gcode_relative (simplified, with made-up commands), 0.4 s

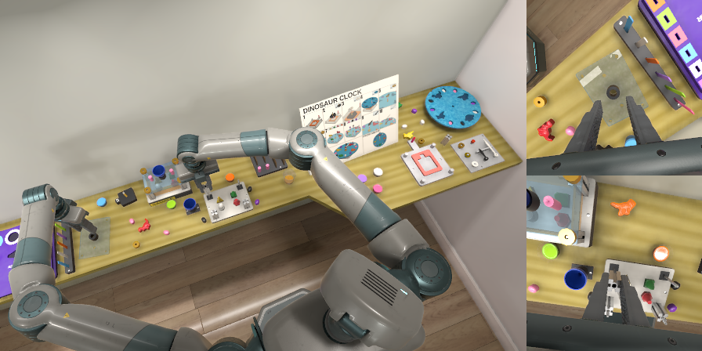R 641 152 954, 0 0 -100, -6 -100 0, 19. L 670 586 935, 0 0 -100, 55 83 0, 42. Base. Camera 61 143 2041, 44 -16 -88, -40 -92 -3

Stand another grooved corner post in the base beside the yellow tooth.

T1 G91 G1 X0.9 Y0.7 Z-32.3 A0.0 B0.0 C0.0 S0.4
T2 G91 G1 X0.4 Y0.0 Z-0.4
